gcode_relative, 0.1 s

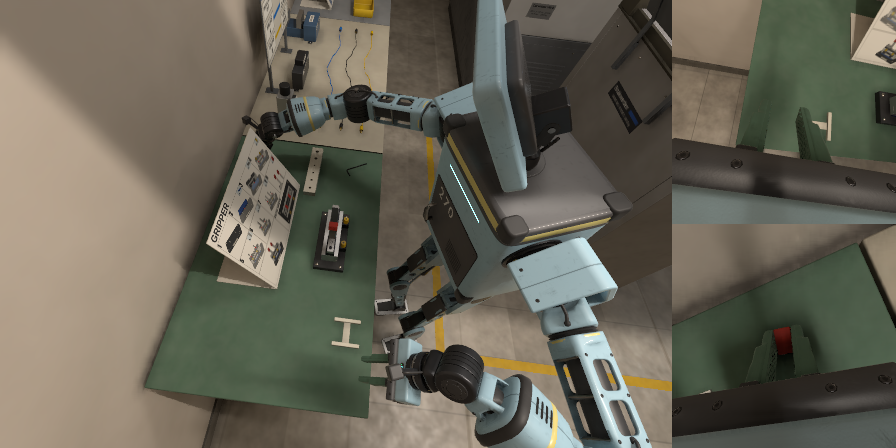R 632 -556 21, 45 -24 -86, -48 -88 0, 18. L 409 316 236, 62 -25 -74, -36 -93 0, 30. Base. Camera 539 392 984, -15 -51 -85, -98 20 6

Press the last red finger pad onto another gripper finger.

T1 G91 G1 X0.0 Y0.0 Z0.0 A0.0 B0.0 C0.0 S0.0
